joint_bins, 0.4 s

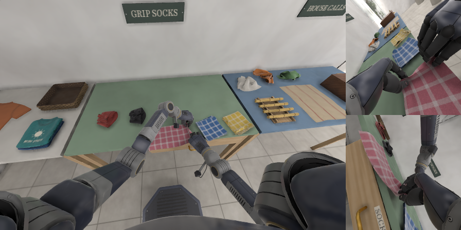R joints -44 -36 23 104 25 4 -41, 412 -167 843, 69 -8 -72, 59 63 50, 0, tips 13 41 125, 22 51 126, 1 50 127, -13 47 122, -28 49 109. L joints -23 43 -12 45 45 -63 -61, 515 -157 838, 1 -10 -99, -12 99 -10, 0, tips 15 -37 124, 21 -51 126, 9 -51 127, -12 -47 122, -28 -49 110. Torso joints 636. Base. Camera 107 -11 1491, 61 -7 -79, -12 -99 0

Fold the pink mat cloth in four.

123 126 131 126 129 131 130 0 128 128 128 128 128 128 128 128 128 128 128 128 128 128 128 126 130 128 124 129 131 127 0 128 128 128 128 128 128 128 128 128 128 128 128 128 128 128 128 128 128 128
